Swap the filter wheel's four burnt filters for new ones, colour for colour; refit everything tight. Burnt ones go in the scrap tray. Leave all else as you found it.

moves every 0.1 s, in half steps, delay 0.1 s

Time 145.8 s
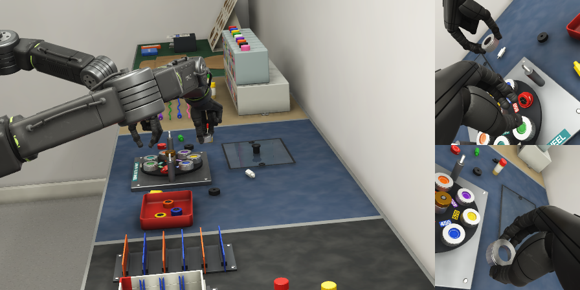C517 R482622670500600500531500595029t512518605i520560605m505559605r492536547l482535543e454574576 L446626677500600500400500507014t513474604i520447605m505447605r492466554l482467549e356569713

hold
hold
L504502501500490500500t500496500i500503500m500503500
L513506502500478500500t500495500i500504500m500504500
L524512504500462500500t500495500i500505500m500505500
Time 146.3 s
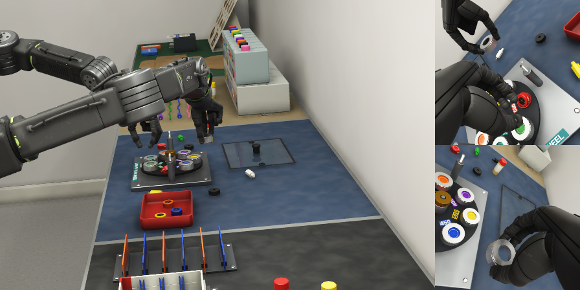C517 R482622670500600500531500595029t512518605i520560605m505559605r492536547l482535543e454574576 L446626677500600500400500506014t513474605i520448605m505448605r492466555l482467550e356570713

L531518504500452500500t500496499i499502500m500501500
L533532505501450498500t501492498i499504499m500503499r500500499l501500498
L528542505501456498500t500498500i500501500m500501500r499500500l501500500
L517546504501472498500t500495498i500503499m500503499r500500499l500500499e538516480
L507542500t499504501i500499501m500500501r500500501l500500501
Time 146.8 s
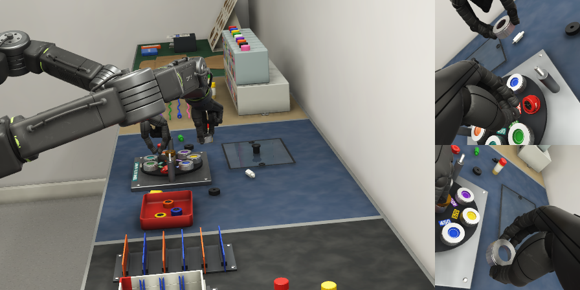C517 R483622670500600500531500595029t512518605i520560605m505559605r492536547l482535543e454574576 L453632678500600500404500473000t513465603i519454605m505453605r492466555l482467549e365570708

L502530497500496500500
L502518494
L502508494
L502502494
L503500495
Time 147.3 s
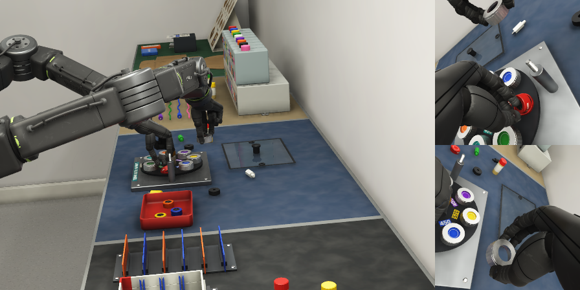C517 R483622670500600500531500595029t512518605i520560605m505559605r492536547l482535543e454573576 L454639678500600499405500467004t512469604i519453606m505452606r492466556l482467550e368573706

L503500495i501500499
Li501499499
L501498496
L501498496
L502500494i500499501
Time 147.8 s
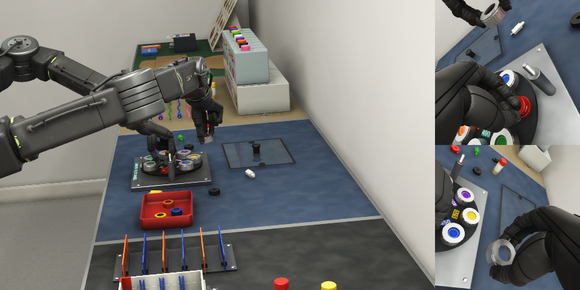C517 R483622670500600500531500595029t512518605i520560605m505559605r492536547l482535543e454574576 L455639677500600500405500468004t512469604i520453605m505452606r492466556l482467550e369573706

hold
L501500496
L501502496
L501502496
L501502496
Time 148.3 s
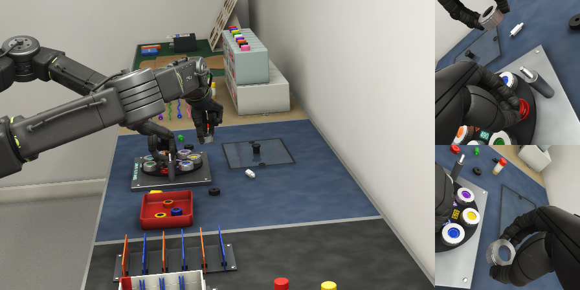C517 R483622670500600500531500595029t512518605i520560605m505559605r492536547l482535543e454574576 L456639676500600500405500468004t512469604i520453605m505452606r492466556l482467550e370573705

L499500497
L498488499
L497474501
L497462501
L496462499
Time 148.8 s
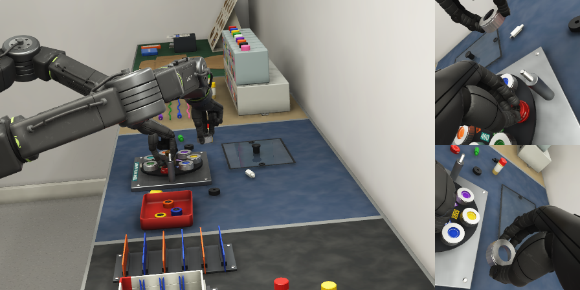C517 R483622670500600500531500595029t512518605i520560605m505559605r492536547l482535543e454574576 L456637676500600500405500468004t512469604i520452605m505453606r492466556l482467550e370573705

L496474499
hold
hold
hold
hold
hold
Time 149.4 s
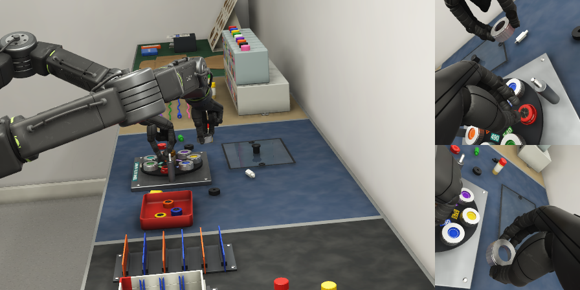C517 R483622670500600500531500595029t512518605i520560605m505559605r492536547l482535543e454574576 L456633676500600500405500468004t512469604i520452605m505453606r492466556l482467550e369570705

Lt500505500i500495500m500494500
L500502500t500511500i500489500m500489500
L500504500t500512500i500488500m500487500
L500508500t500509500
L502510501501498498500m500496500
L503510499
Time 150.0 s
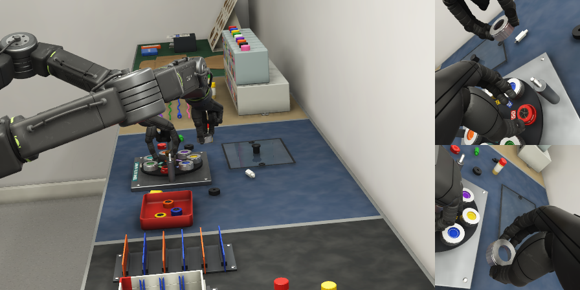C517 R483622670500600500531500595029t512518605i520560605m505559605r492536547l482535543e454574576 L456634676500600500405500468029t512481604i520440605m505439606r492466556l482467550e369571705

L503510499500498500500
L503510499
L502510501e509502494
L502510501
L500514500
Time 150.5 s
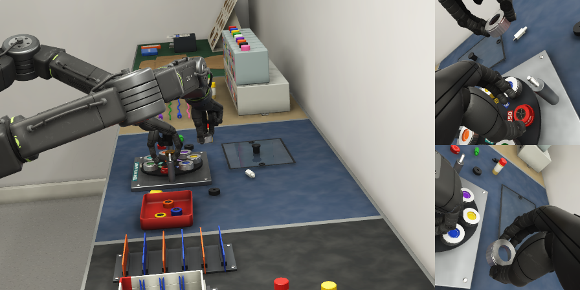C517 R483622670500600500531500595029t512518605i520560605m505559605r492536547l482535543e454573576 L457636677500600500406500467031t512482604i520439605m505439606r492466556l482467550e370572705

L498518499
L498520499
L497518501
L497516501
L497512498
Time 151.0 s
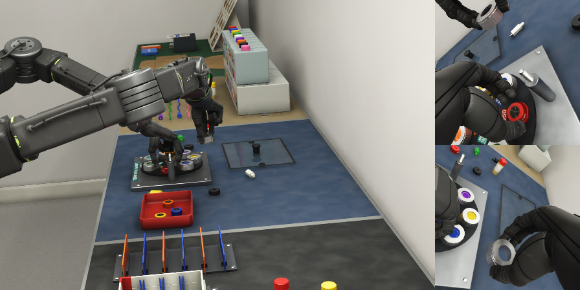C517 R483622670500600500531500595029t512518605i520560605m505559605r492536547l482535543e454573576 L458640677500600500406500467031t512482604i520439605m505439606r492466556l482467550e371574704

L497508498
hold
hold
L498496499t500499500i500501500m500502500
L498490499499502502500t501495499i500503499m500502499l500500499
L498488499499516502500t501489498i499505499m500505499r500500498l500500498
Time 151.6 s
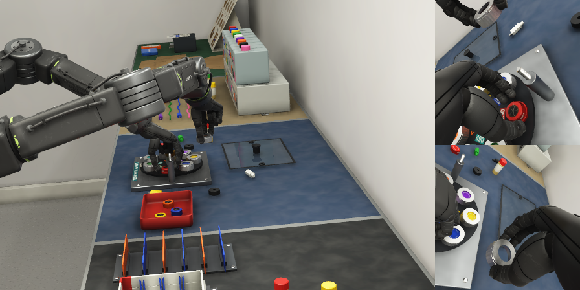C517 R483622670500600500531500595029t512518605i520560605m505559605r492536547l482535543e454574576 L457641677501600500406501466031t512482604i520439605m505438605r492466556l482467550e371575705

L497488501500536500500t501500500i499500500m500501500r499500500l501500500
L496492499500558500500t500503501i500498501r500500501l500500501
L496496499500574500500r500500501e479516520
L498498499500582500500
L500498500499580497500
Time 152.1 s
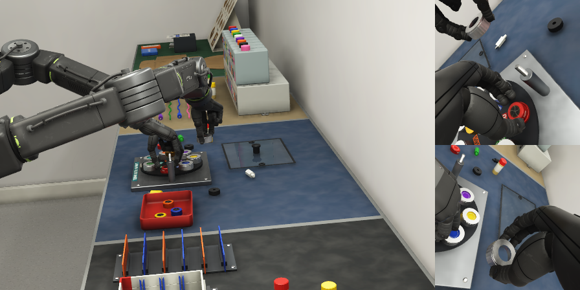C517 R483622670500600500531500595029t512518605i520560605m505559605r492536547l482535543e454573576 L457639676499600500400499497027t513480604i520440606m505441605r492466556l482467550e368576708

L500502500499564497500t500501500
L498506499501546498500
L497510501500526500500
L497510498
L498508499500502500500
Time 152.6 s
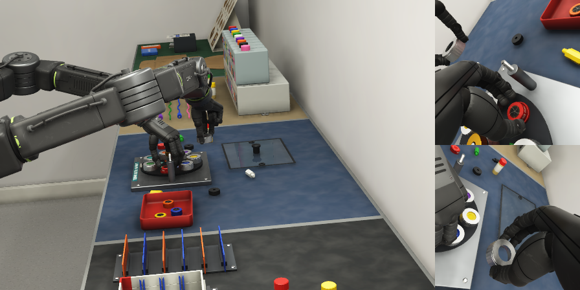C517 R483622670500600500531500595029t512518605i520560605m505559605r492536547l482535543e454573576 L457640677500600500409500542028t513481605i520440606m505441605r492466556l482467550e367584710

hold
L498502499
hold
Rt502520495i499490498m500491496
hold
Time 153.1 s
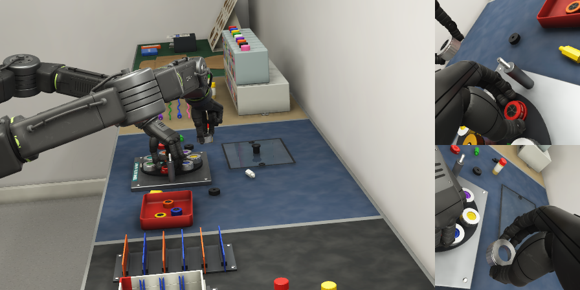C517 R483622670500600500531500595029t512518605i520560605m505559605r492536547l482535543e454573576 L457642677500600500409500542028t513481605i520440606m505441605r492466556l482467550e367585710

hold
Lt500495500i500506500m500505500
hold
Lt500495500i500506500m500505500
Lt500496499i500502499m500500499
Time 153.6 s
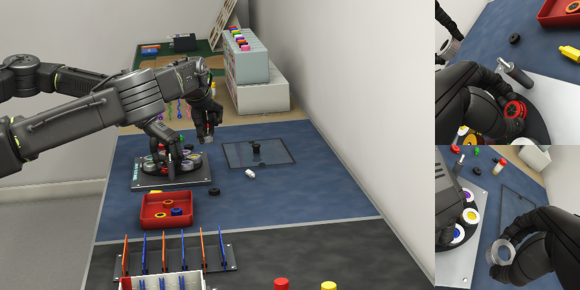C517 R483622670500600500531500595029t512518605i520560605m505559605r492536547l482535543e454574576 L457642677500600500409500542021t513479605i520445606m505444605r492466556l482467550e367585710

Lt500491497i499504498m500502498r500500498l501500498
Lt501485496i499506498m500505498
Lt501486496i499506498r500500497l501500498
L498496499t501486496i499507498m500507498l501500498
L498484499r500500498
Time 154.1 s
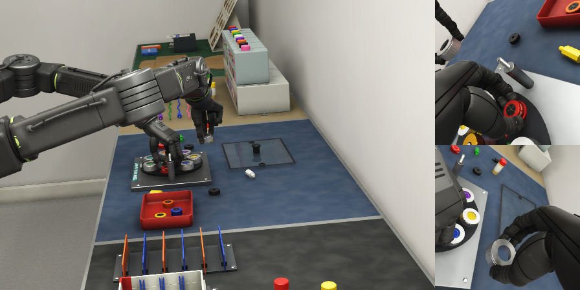C517 R483622670500600500531500595029t512518605i520560605m505559605r492536547l482535543e454574576 L457642677500600500409500542019t513476604i520446605m505444605r492466553l483467548e367585710

L498466499r500500498l500500498
L487444498500504500500r500500498l500500498
L467426499500508500500e472468513
L434424501500518500500r500500498l500500498e449468526
L398440504500528500500e424476538
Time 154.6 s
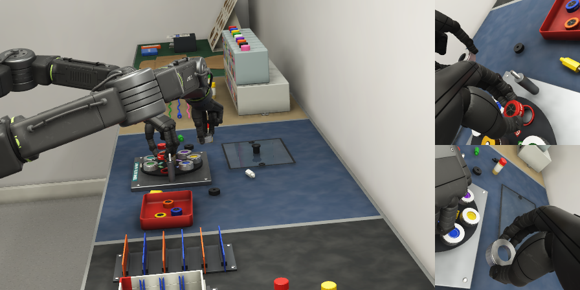C517 R483622670500600500531500595029t512518605i520560605m505559605r492536547l482535543e454573576 L454631677500600500411500545018t513476604i520446605m505445605r492467550l482467545e365581711

L380458503500534500500
L378472505500536500500t502486496r500499498l500499499
L397480503499530502500
L420486501499524502500
L448492499499516502500
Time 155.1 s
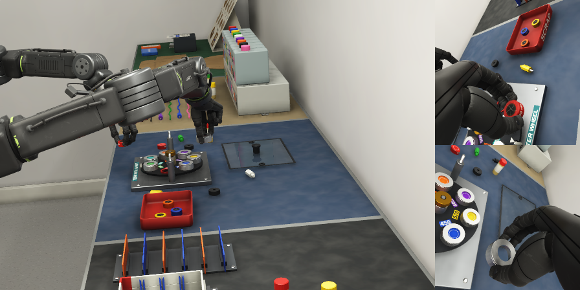C517 R482622670500600500531500595029t512518605i520560605m505559605r492536547l482535543e454574576 L430623678501600500424501565018t513476604i520446605m505445605r492466548l482466543e345579720

L472496498
L489498498r499499499l500499499
hold
hold
B500500499
B500500492
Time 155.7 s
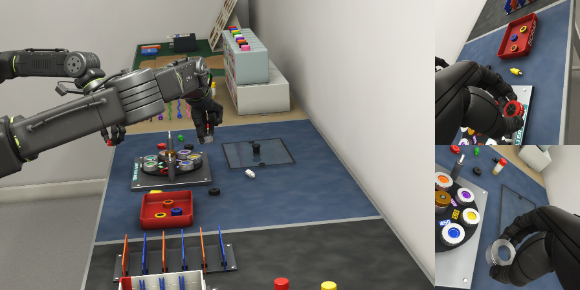C517 R483622670500600500531500595029t512518605i520560605m505559605r492536547l482535543e454574576 L425622678500600499427501569018t513476604i520446605m505445605r491465547l482465543e340580721

B500500480
B500501465
L499498497502500501500 B499501452
L499498497 B499501442
B499502435
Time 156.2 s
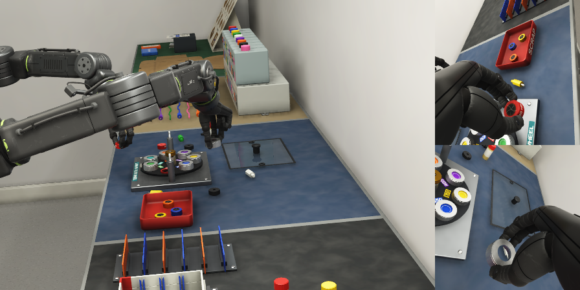C517 R489622656500600500541500591029t512518605i520560605m505559605r492536547l482535543e452574565 L433622669500600499435501576018t513476604i520446605m505445605r491465547l482465542e352580721

B499502430
B499501428
B500501430
B500502435
B499502443
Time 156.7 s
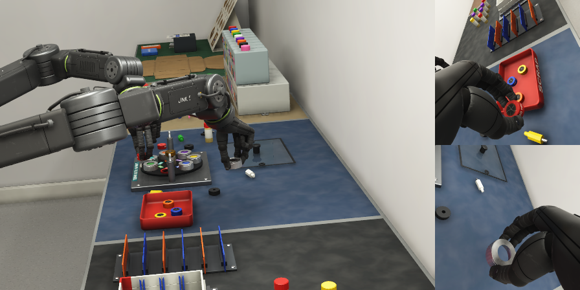C517 R499622615500600500563500578029t512518605i520560605m505559605r492536547l482535543e440574537 L448622642500600500456500590018t513476604i520446605m505445605r491465547l482465542e384580713

B499501454
B500500466
B500500480
hold
hold
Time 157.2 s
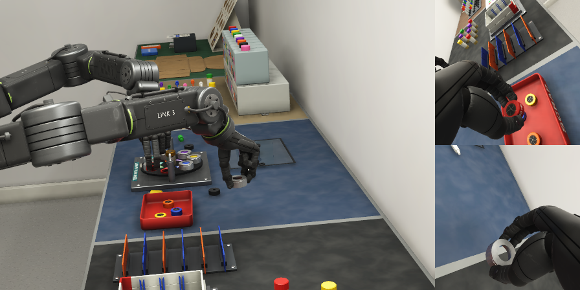C517 R500622589500600500574500567029t512518605i520560605m505559605r492536547l482535543e429574522 L454622624500600500471500596018t513476604i520446605m505445605r491465547l482465542e402579704

hold
hold
hold
L498514499
L498532499
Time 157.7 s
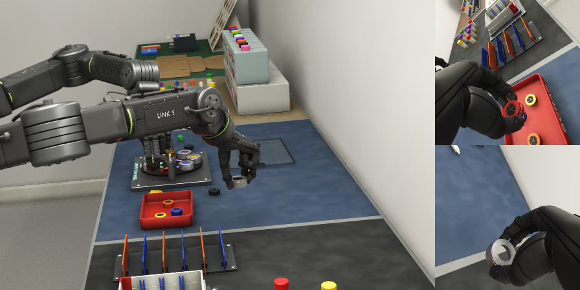C517 R500622589500600500574500567029t512518605i520560605m505559605r492536547l482535543e429574522 L454622625500600500471500596018t513476604i520446605m505445605r491465547l482465542e402580704

Rt503520495m499492498 L497556498
L497572498
L497576498
L497572498e507528497
L497558498t500486496m499507497r500499500e504518498
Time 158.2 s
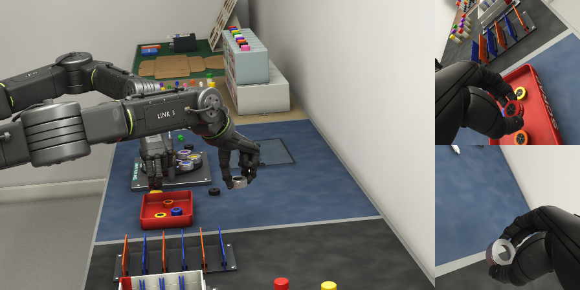C517 R500622589500600500574500567029t513518605i520560605m504559605r492536547l482535543e429574522 L454635624500600500471500596018t513476604i520446605m505445605r491465547l482465542e403585704

L497544498
L497530498
L497522498
hold
L498504499
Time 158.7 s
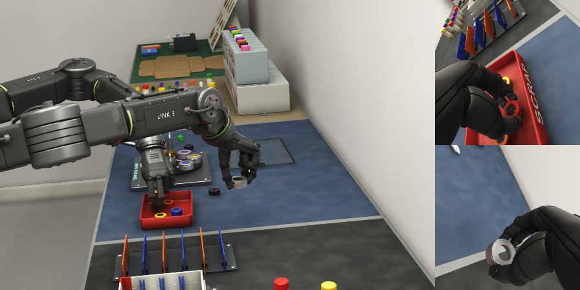C517 R500622589500600500574500567029t513518605i520560605m504559605r492536547l482535543e429574522 L454645624500600500471500596018t512476604i520446605m504445605r491464547l482465542e404589704

hold
hold
Rt501520494 Lt500493498i500503499m500503499
L497500501500498500500t501500500i500501500m500501500
L497500501500496500500t500501500i500499500m500499500
L498496499t500501500i500498500m500498500
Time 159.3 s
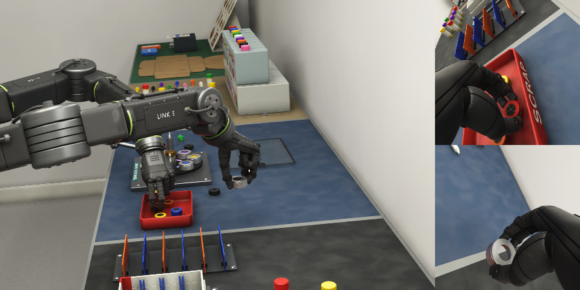C517 R500622589500600500574500567029t513519605i520560606m504559605r492536547l482535543e429574522 L454646624500600500471500596020t512477604i520446605m504445605r491464547l482465542e404589704

L498478499t500501500i500497500m500497500
L497456501t500502500i500497500m500497500
Rt501519495i499489497m501491497 L497428508500498500500t500503500i500496500m500497500r500500501l500500501
L497412522500494500500t500503500r500501504l500501503
L496414560500488500500i500498500r500501503l501502503e456468533
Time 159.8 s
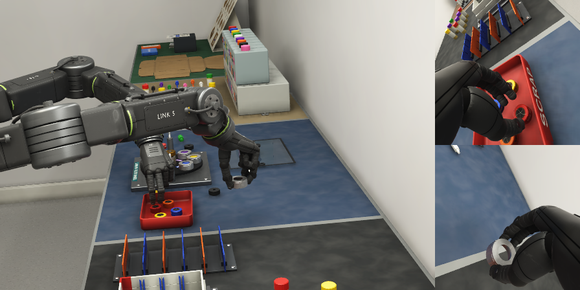C517 R500622589500600500574500567029t512519604i520560605m505559605r492536547l482535543e429574522 L454639624500600500469500595026t513480604i520441605m504441605r491464547l482465543e403586705

L493432596500482500500i500499500m501499500r500501505l500501503
L491452624500478500500t500501500r500500503
L490468636500478500500r500499503l500500501
L492480630502478501500r500500502l501500501
L492486615502480501500l501500501
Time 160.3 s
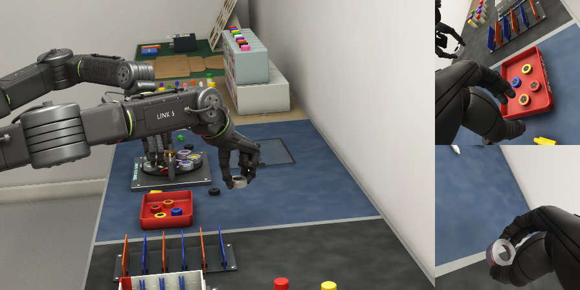C517 R500622590500600500574500567029t512518605i521560605m506559605r492536547l482535543e429574522 L453625646500600499457501590030t513482604i520439605m505439605r491465553l481467547e388583715

L494488588502484501500l500500501
L494492563502488501500r500501501l500500501
L495494535l500500501
Ll500500501
L499498502l500500501
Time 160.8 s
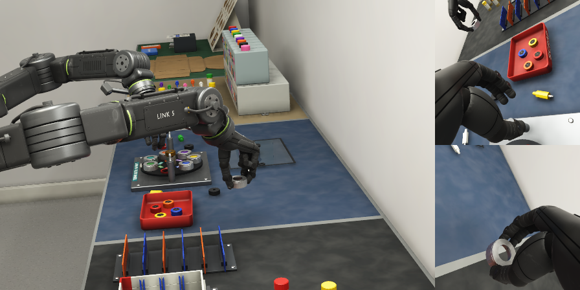C517 R500622590500600500574500567029t512518605i521560605m506559605r492536547l482535543e429574522 L452622665500600500446500584031t512482604i520439605m505439605r492466555l482467548e376586721

hold
hold
Ll501500501
B502506502
B505517507
B508529511
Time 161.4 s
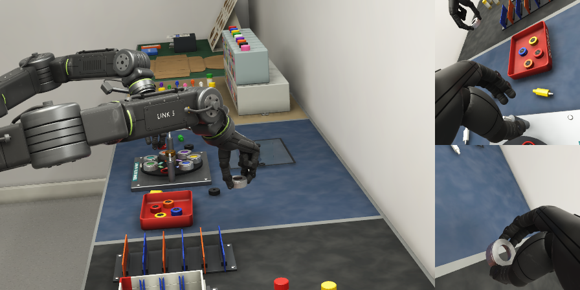C517 R500622590500600500574500567029t512518605i521560605m506559605r492536547l482535543e429574523 L452622666500600500446500584031t512482604i520439605m505439605r492466555l482467550e376586722

L499504512498498499500 B511539515
Rt503520495 B514548519
B516555521
B516559522
B516559523
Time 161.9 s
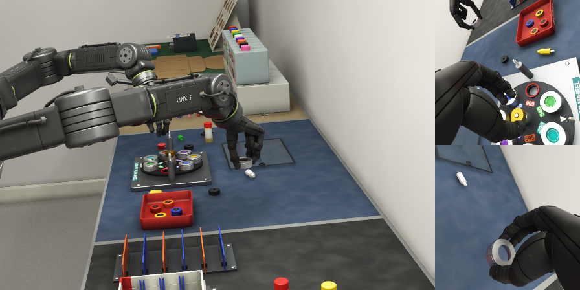C517 R505622623500600500570500571029t513518605i521560605m506559605r492536547l482535543e438574552 L452622696500600500440500580031t512482604i520439605m505439605r492466555l482467550e373586747

B516558523
B515554522
B514548519
B512540516
B508530511
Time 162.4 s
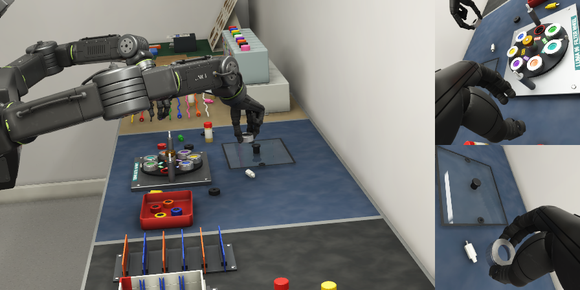C517 R507622669500600499564500577029t513518605i521560605m506559605r492536547l482535543e447574591 L448623737500600500434500575031t512482604i520439605m505439605r492466555l482467550e365586780

B505518507
hold
hold
hold
hold
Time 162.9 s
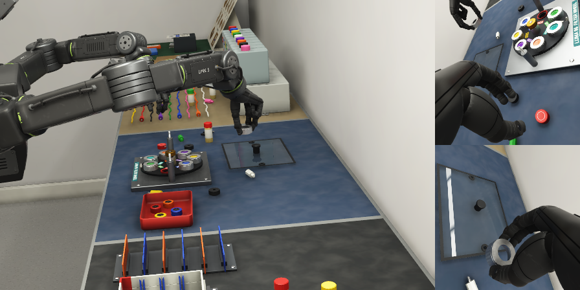C517 R508622681500600500562500578029t513518605i521560605m506559605r492536547l482535543e449574602 L447622748500600500432500574031t512482604i520439605m505439605r492466555l482467550e363586790

hold
hold
hold
hold
L499514494t500502500i500498500m500498500
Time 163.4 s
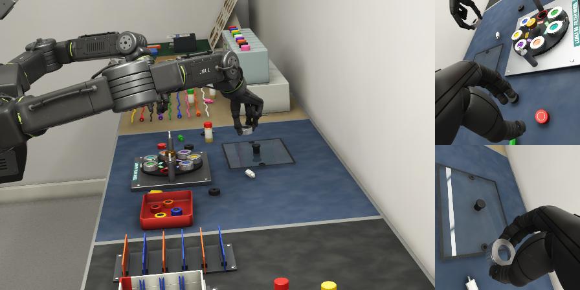C517 R508622682500600500562500578029t513518605i521560605m506559605r492536547l482535543e449574603 L447623748500600500432500574031t512482604i520439605m505439605r492466555l482467550e363586790

L502534494
L506558492
L508574488
L506580487
L503576488
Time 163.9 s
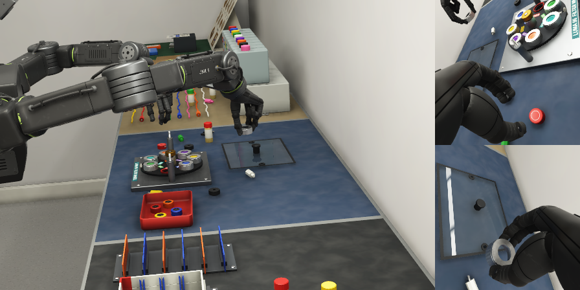C517 R508622682500600500562500578029t513518605i521560605m506559605r492536547l482535543e449574603 L448632747500600500432500574034t512484604i520437605m505437605r492466555l482467550e364589790

L503560492
L502546494
L499534497
L498524496
L497512498
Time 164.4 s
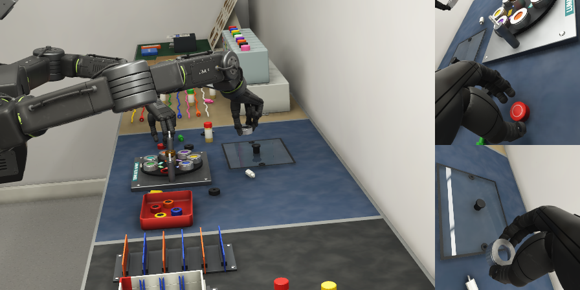C517 R508622682500600500562500578029t513518605i521560605m506559605r492536547l482535543e449574603 L449645746500600500432500574034t512484604i520437605m505437605r492466555l482467550e366593790

L498504499
L498500499
hold
hold
Lt500495500i500505500m500505500
Lm500510500
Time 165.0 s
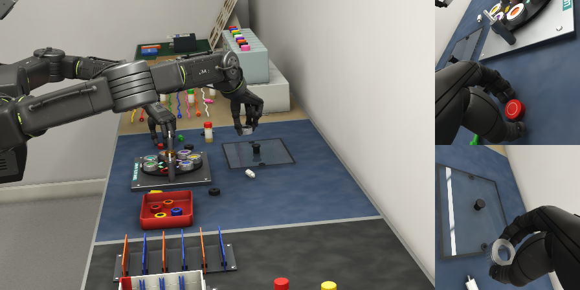C517 R508622682500600500562500578029t513518605i521560605m506559605r492536547l482535543e449574603 L449647746500600500432500574034t512484604i520437605m505437605r492466555l482467550e366593790

Lt500495500i500505500m500504500
Lt500496500i500505500m500505500
Lt500496500i500505500
Lt500499500
Lt501495499i499502499m500501499
Lt501489497i499504498m500503498r500500498l500500498
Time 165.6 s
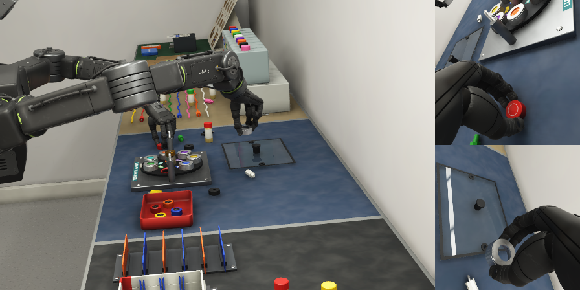C517 R508622681500600500562500578029t513518605i521560605m506559605r492536547l482535543e449574603 L449647746500600500432500574021t512479605i520445606m506446605r492466555l482467550e366593790

Lt502484495i499505498m499505497
Lt501486496i499506498r500500497
Li499508498m500506498l501500498
L498494499r500500498
L498482499r500500498l500500498
